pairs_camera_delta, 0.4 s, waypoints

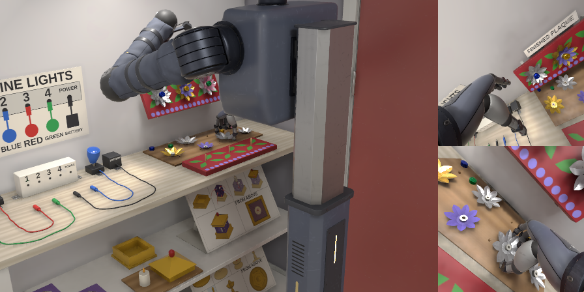R 29 -41 2008, 3 94 35, -79 -19 58, 42, tips 15 8 124, 15 88 125, 6 44 71, -10 40 63, -21 40 58. L -222 -232 1707, 2 94 35, 69 24 -69, 96, tips 15 12 123, 21 -106 124, 4 -106 125, -13 -107 122, -28 -104 102. Base. Camera 683, -2 -94 -35

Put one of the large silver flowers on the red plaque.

R: position x=+1 y=-37 z=-16 grip=-15 thumb thumb_x=+0 thumb_y=+3 thumb_z=+0 index index_x=+0 index_y=-3 index_z=+0 middle middle_x=+0 middle_y=+0 middle_z=-2 ring ring_x=+0 ring_y=+1 ring_z=-1 little little_x=+0 little_y=+0 little_z=-2 | L: position x=+0 y=+0 z=+0 | base forward=+0 left=+0 turn_left=+0.0
